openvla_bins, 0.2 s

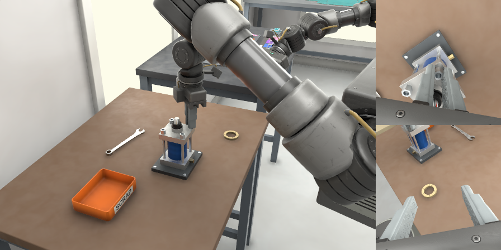R 219 -154 1205, -69 70 -18, -60 -42 68, 66. L 8 -8 1012, 0 85 53, 35 49 -80, 12. Base. Camera 658, 0 -85 -53

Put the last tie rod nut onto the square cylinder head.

128 128 128 128 128 128 153 128 128 128 129 175 157 0 128 128 128
